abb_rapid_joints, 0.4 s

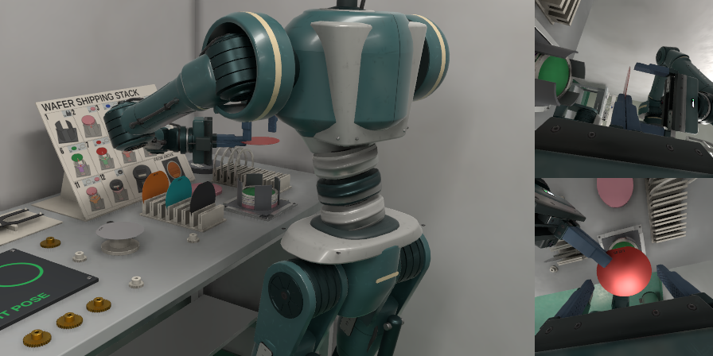R joints 79 34 -77 114 84 -100 -122, 392 -103 200, -1 -1 -100, 34 -94 1, 110. L joints 62 15 -85 57 -19 81 -17, 418 -65 175, -57 -82 0, 0 0 100, 0. Torso joints 486. Base. Camera -782 848 533, 74 -61 -29, -63 -77 4
T_ROB_R: MoveAbsJ [78.5,34.1,-77.4,113.8,84.0,-99.9,-121.9], vmax, fine, tool0;
T_ROB_R: g_MoveTo 109.9;
T_ROB_L: MoveAbsJ [61.5,15.2,-84.8,57.2,-19.4,81.2,-16.9], vmax, fine, tool0;
T_ROB_L: g_MoveTo 0.0;
Set_torso [485.6];
Set_base [0.0,0.0,0.0];

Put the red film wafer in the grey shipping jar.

T_ROB_R: MoveAbsJ [77.1,34.2,-78.5,113.8,82.1,-98.6,-122.0], vmax, fine, tool0;
T_ROB_L: MoveAbsJ [61.5,15.2,-84.8,57.2,-19.4,81.2,-17.0], vmax, fine, tool0;
Set_base [-0.1,0.0,0.0];
